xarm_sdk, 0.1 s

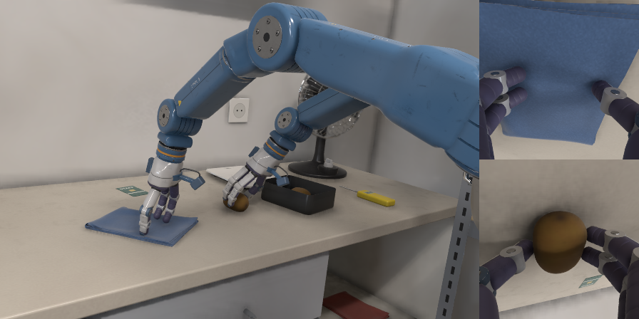R 762 29 30, 39 34 -86, -30 93 23, 48, tips 0 -34 146, 12 33 147, -12 30 147. L 726 280 20, 19 10 -98, -60 80 -3, 66, tips 0 42 146, 12 -41 147, -12 -41 146. Camera -111 730 372, 76 -61 -21, -61 -79 8
right.set_servo_cartesian([762.4, 28.9, 29.9, 165.0, 27.7, -169.4])
right.set_gripper_position(325)
right.move_thumb(0.0, -33.7, 145.9)
right.move_index(11.5, 33.2, 146.8)
right.move_middle(-11.5, 30.1, 146.7)
left.set_servo_cartesian([726.0, 280.1, 20.0, -178.1, 12.0, -143.0])
left.set_gripper_position(445)
left.move_thumb(0.0, 42.3, 145.5)
left.move_index(11.5, -41.0, 146.8)
left.move_middle(-11.5, -40.9, 146.2)

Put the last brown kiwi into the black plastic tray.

right.set_servo_cartesian([763.6, 29.3, 29.1, 165.0, 27.6, -169.5])
right.set_gripper_position(220)
right.move_thumb(0.0, -27.7, 144.4)
right.move_index(11.5, 29.6, 145.8)
right.move_middle(-11.5, 27.5, 146.6)
left.set_servo_cartesian([726.0, 280.4, 15.8, -178.0, 11.8, -143.0])
left.set_gripper_position(454)
left.move_thumb(0.0, 42.5, 146.2)
left.move_index(11.5, -42.4, 147.3)
left.move_middle(-11.5, -41.2, 146.2)
